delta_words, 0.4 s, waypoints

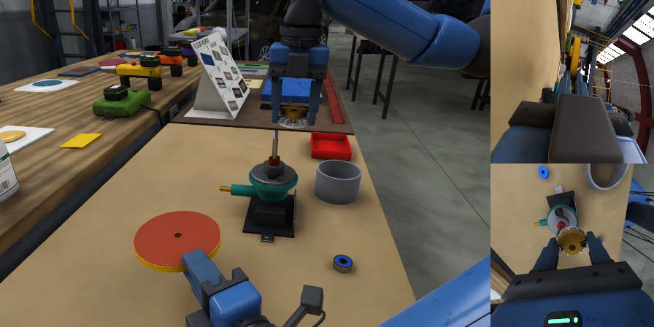R 91 196 593, -1 100 0, 99 1 -16, 55. L -61 322 343, -51 0 86, 0 -100 0, 10. Base. Camera 416, 1 44 90, 100 -1 0

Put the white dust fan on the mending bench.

R right 80 down 54 near 22 tipaway 0 close 10 L right 1 up 1 tipaway 0 close 10 B500500500
